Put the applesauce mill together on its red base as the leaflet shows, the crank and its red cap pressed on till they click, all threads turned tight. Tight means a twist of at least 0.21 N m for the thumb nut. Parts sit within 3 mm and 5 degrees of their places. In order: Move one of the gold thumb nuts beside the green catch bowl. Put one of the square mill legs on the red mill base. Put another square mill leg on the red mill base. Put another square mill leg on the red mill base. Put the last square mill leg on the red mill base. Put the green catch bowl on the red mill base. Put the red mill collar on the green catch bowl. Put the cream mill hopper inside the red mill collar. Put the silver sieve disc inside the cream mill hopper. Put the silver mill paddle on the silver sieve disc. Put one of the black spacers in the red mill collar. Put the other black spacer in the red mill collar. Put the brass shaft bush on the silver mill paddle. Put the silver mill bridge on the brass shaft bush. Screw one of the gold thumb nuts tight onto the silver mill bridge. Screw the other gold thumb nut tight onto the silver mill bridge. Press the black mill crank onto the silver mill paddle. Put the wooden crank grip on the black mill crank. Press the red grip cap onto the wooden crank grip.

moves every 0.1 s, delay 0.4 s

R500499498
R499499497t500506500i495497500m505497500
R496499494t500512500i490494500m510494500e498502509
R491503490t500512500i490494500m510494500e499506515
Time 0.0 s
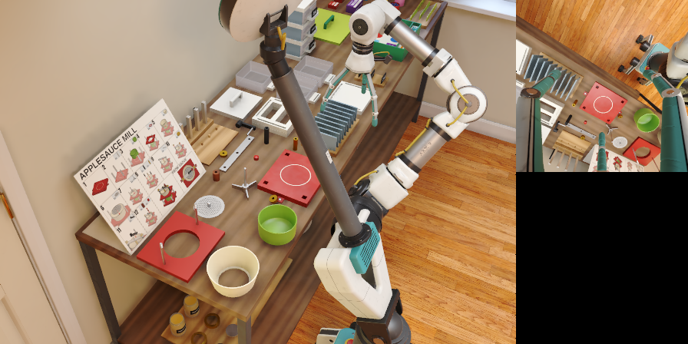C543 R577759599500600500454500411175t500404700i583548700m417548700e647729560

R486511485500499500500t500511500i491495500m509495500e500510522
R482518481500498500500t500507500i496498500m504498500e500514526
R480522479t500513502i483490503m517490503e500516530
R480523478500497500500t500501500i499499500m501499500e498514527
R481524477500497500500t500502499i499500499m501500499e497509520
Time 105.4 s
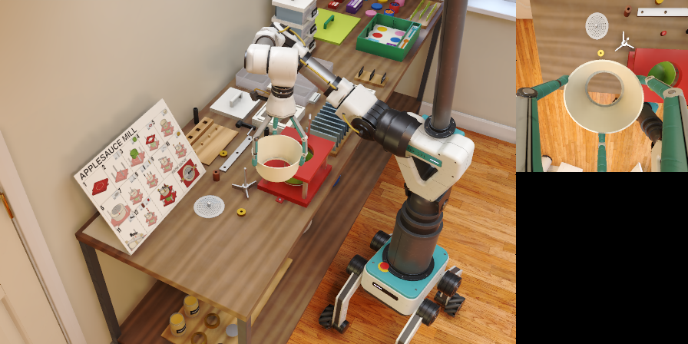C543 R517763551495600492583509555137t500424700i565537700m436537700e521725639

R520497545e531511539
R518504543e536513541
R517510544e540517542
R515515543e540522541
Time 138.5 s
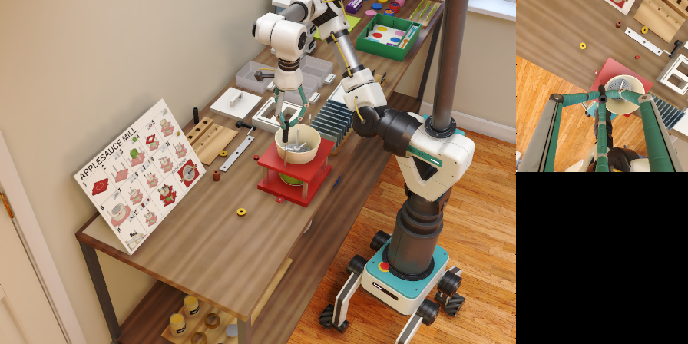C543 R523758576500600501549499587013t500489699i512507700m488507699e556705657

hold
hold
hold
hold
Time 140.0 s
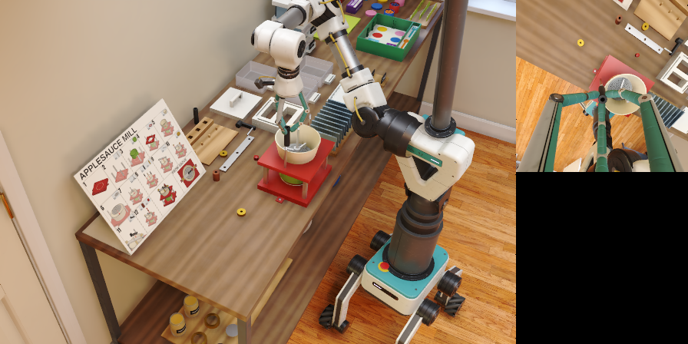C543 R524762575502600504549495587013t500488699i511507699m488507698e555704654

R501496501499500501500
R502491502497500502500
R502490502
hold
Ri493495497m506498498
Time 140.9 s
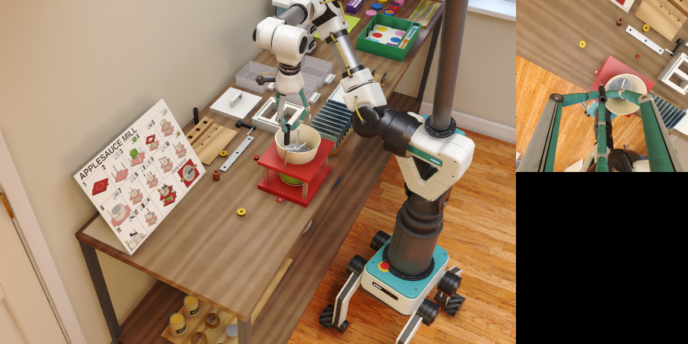C543 R524760575500600502549498587013t500488699i512507699m488507699e556705656

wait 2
R501502500501500501500
R501506500
R502509500501500501500
R502509499
hold
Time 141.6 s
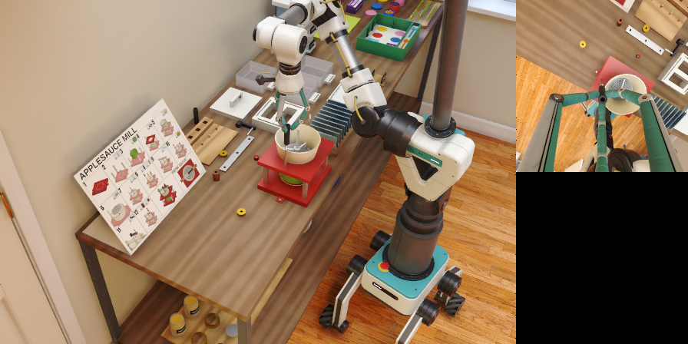C543 R524760575500600502549498587013t500488699i512507699m488507699e556705656

hold
hold
hold
R502510500
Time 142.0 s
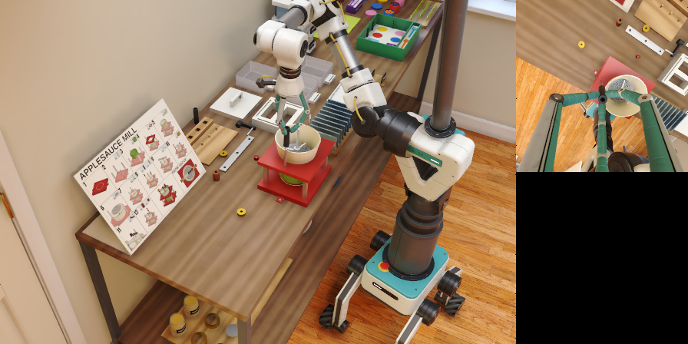C543 R524763575499600503549498587013t500488699i512507699m488507699e555705656

R502522500
R502534501
R501539501
R502541500e489514506
R502541500
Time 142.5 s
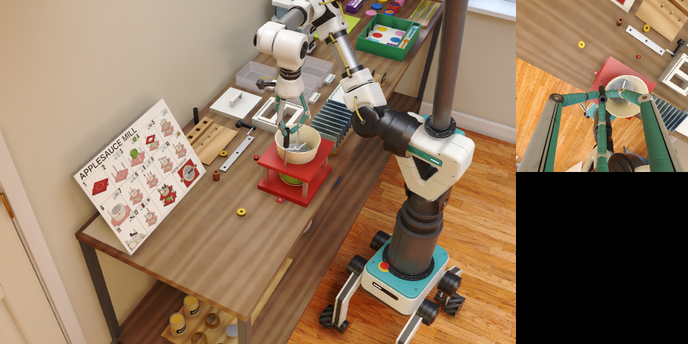C543 R524764575499600503549498587013t500488699i512507699m488507699e555705656

R502534500500500501500
R502525500
R502514500
hold
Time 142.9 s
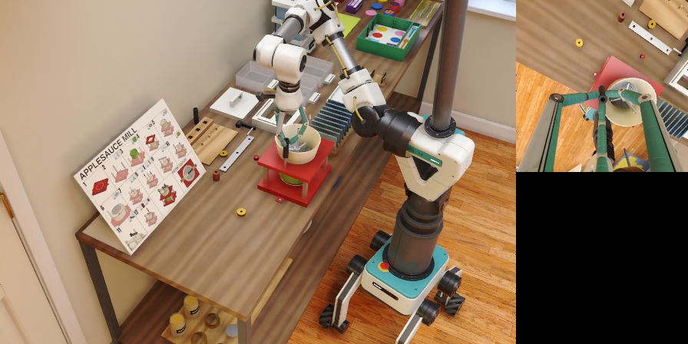C543 R524776575500600503549498587013t500488699i512506699m488507699e552709658

hold
R501500500
hold
hold
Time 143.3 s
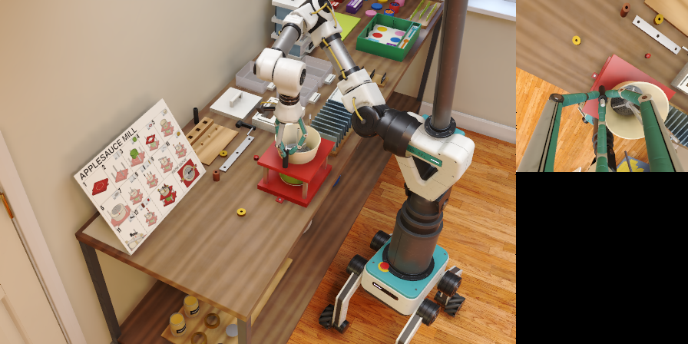C543 R524785575499600503549498587013t500488699i512506699m488507699e550712659

Rt500502500i496498499m503499499
Rt500499500i500500501m500500501
Ri501500500m499501500
Rt500498500i501501500m499501500
Rt500498500i502501499m498501499
Rt500497500i502501500m497501500
Rt500496500i502501500
Ri502501500
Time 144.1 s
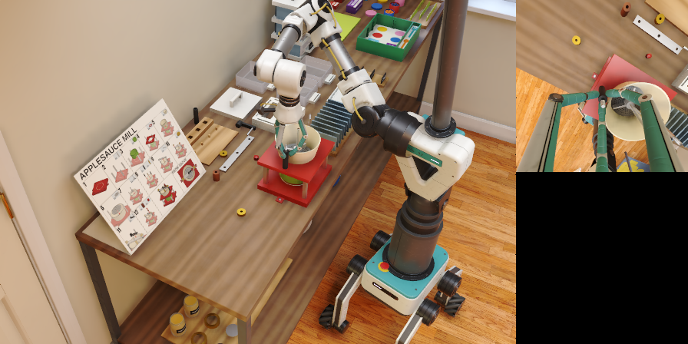C543 R524786575499600503549498587016t500487699i513507700m487508699e549712659

Rt500498500
Rt500499500m500501500
R502491500
R501478500
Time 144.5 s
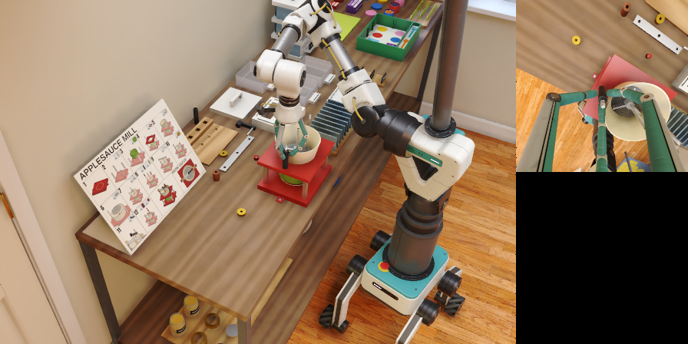C543 R524786575499600503549498587022t500483699i515508699m484509699e549712659

R501469501
R501467502
R497468510
R489468522500499500500
R481471537500498500500
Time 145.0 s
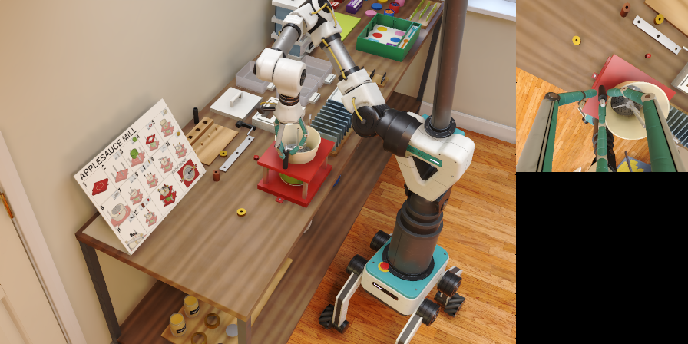C543 R524784575499600503549498587024t500481699i516509699m484509699e550712659

R472478549500497500500
R466488555500496501500e513522525
R461499557500495501500e517518522
R460509557501494502500e515519521
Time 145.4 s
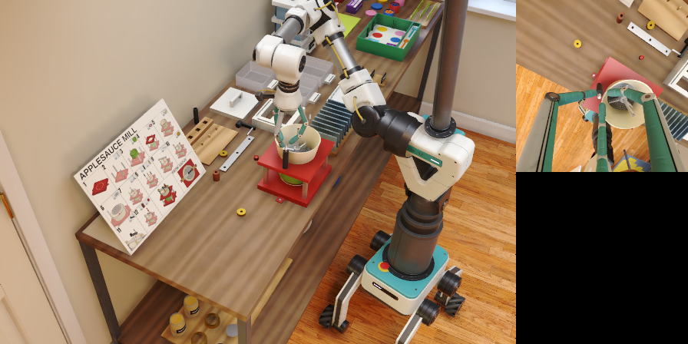C543 R523774578499600503549498587024t500481699i516509699m484510699e553711660

R459516555501492502500e510523520
R458522554500490503500e512517516
R458525553500488503500e510516514
R458527552500485504500e507519514
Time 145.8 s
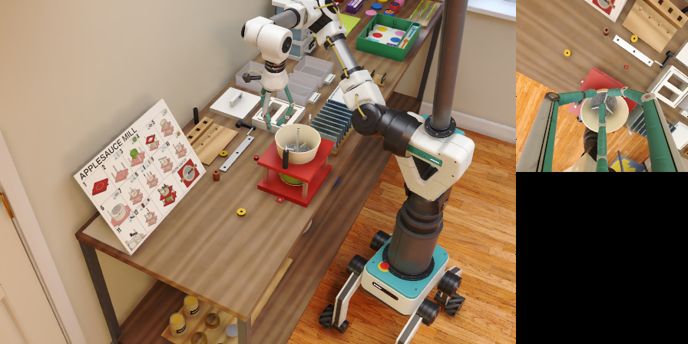C543 R512769594499600502546499589024t500481699i516509699m484510699e557718668

R459528551500482504500
R458529550500480505500t500498500i502501500m498501500
R458529551500477506500
R458529551501474507500
